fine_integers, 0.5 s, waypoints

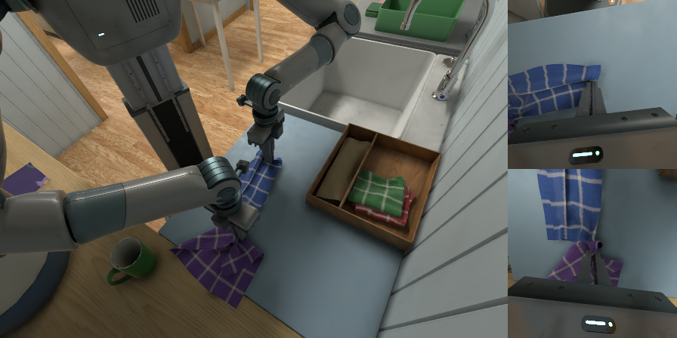R 526 -22 26, 0 1 -100, 92 39 0, 8. L 364 190 20, 1 -1 -100, -40 91 -1, 2. Base. Camera 802 -78 669, -54 25 -81, 55 83 -11
52570,-2232,2590,-17361,-26132,-109,809,36405,18994,2033,-6494,30696,-218,220,0,0,0

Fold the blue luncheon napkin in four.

50926,1143,2608,-17361,-26138,-117,0,35296,22425,3458,-6207,30760,-6,109,1,0,2
